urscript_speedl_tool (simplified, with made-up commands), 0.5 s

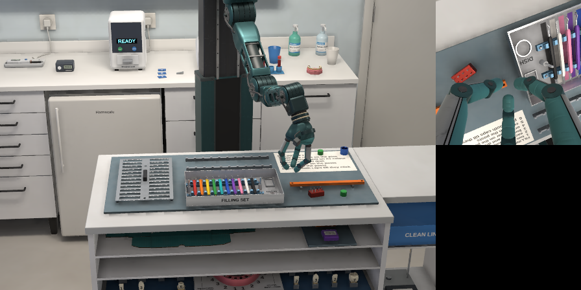R 250 1030 2126, -19 98 -2, -69 -12 71, 21, tips 0 -18 152, 16 9 153, -17 10 152. Base. Camera 1139, 0 41 91, 100 0 0

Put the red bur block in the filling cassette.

speedl(in_tool([-0.106, -0.126, -0.069, 0.19, -0.20, -0.26]), a=5)
rq_move(219)
set_thumb([0.000, 0.000, 0.000])
set_index([0.000, 0.000, 0.000])
set_middle([0.000, 0.000, 0.000])
set_base([0.000, 0.000, 0.000])
